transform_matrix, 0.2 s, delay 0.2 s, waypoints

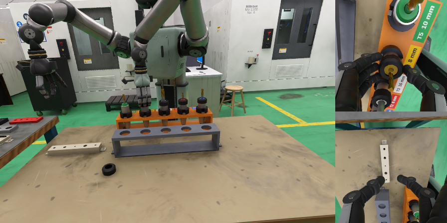R 597 -258 267, 0 1 -100, -87 -49 -1, 23, tips 0 -21 145, 23 103 129, 0 20 147, -23 103 129. L 315 25 169, 0 0 -100, -80 -59 0, 45, tips 0 32 145, 23 -26 147, 0 -31 147, -23 -27 146. Base. Camera 1060 501 450, -85 -39 -36, -40 91 -5
right matrix: 0.493 -0.870 0.003 0.597 -0.870 -0.493 0.010 -0.258 -0.008 -0.007 -1.000 0.267; gripper: 0.023; thumb: 0.000 -0.021 0.145; index: 0.023 0.103 0.129; middle: 0.000 0.020 0.147; ring: -0.023 0.103 0.129
left matrix: 0.593 -0.805 -0.002 0.315 -0.805 -0.593 0.000 0.025 -0.001 0.002 -1.000 0.169; gripper: 0.045; thumb: 0.000 0.032 0.145; index: 0.023 -0.026 0.147; middle: 0.000 -0.031 0.147; ring: -0.023 -0.027 0.146
base: 0.000 0.000 0.000

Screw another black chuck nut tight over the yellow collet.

right matrix: 0.492 -0.871 0.008 0.597 -0.871 -0.492 0.011 -0.258 -0.006 -0.012 -1.000 0.268; gripper: 0.024; thumb: 0.000 -0.022 0.145; index: 0.023 0.102 0.129; ring: -0.023 0.102 0.130
left matrix: -0.275 -0.961 0.005 0.316 -0.961 0.275 -0.009 0.025 0.007 -0.008 -1.000 0.169; gripper: 0.029; thumb: 0.000 0.026 0.144; middle: 0.000 -0.026 0.146; ring: -0.023 -0.026 0.147
base: 0.001 0.000 -0.001
